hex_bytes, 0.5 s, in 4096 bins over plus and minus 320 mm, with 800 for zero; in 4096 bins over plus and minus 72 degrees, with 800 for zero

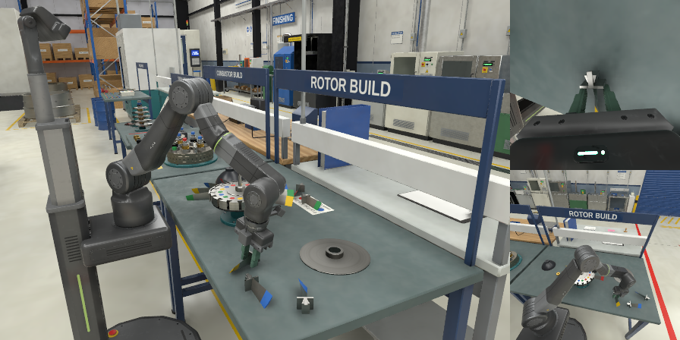R -32 572 970, -17 97 18, 67 25 -70, 30. Base. Camera 593, -1 29 96, 100 3 0

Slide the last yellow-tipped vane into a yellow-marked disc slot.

7FF7FA7E7800800800FF6800800800
